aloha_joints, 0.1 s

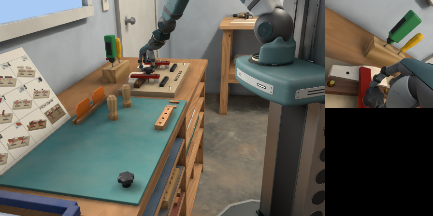R joints 61 36 109 -3 1, 364 -504 890, 0 0 -100, 48 -88 0, 13, tips 1 27 124, 30 66 125, 7 44 70. Torso joints 637. Base. Camera 671 857 1284, -24 -89 -39, -96 27 -3
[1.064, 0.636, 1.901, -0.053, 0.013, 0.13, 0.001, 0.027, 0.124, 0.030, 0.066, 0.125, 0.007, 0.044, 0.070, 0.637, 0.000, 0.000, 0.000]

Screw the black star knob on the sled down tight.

[1.064, 0.637, 1.901, -0.052, 0.012, 0.20, 0.000, 0.022, 0.124, 0.030, 0.071, 0.125, 0.007, 0.044, 0.070, 0.637, 0.000, 0.000, 0.000]
